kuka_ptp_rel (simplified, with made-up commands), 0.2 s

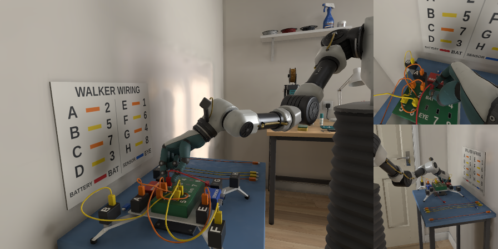R joints 45 3 50 -18 -47 75, 728 -299 102, 49 28 -82, 53 -85 2, 0, tips 16 37 124, 16 58 125, 6 45 63, -10 43 56, -22 42 51. Torso joints 370. Base. Camera 1012 151 324, -60 -78 -16, -79 61 -4

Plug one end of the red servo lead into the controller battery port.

PTP_REL {A1 -0.42, A2 0.28, A3 -0.06, A4 1.31, A5 1.24, A6 -2.05}
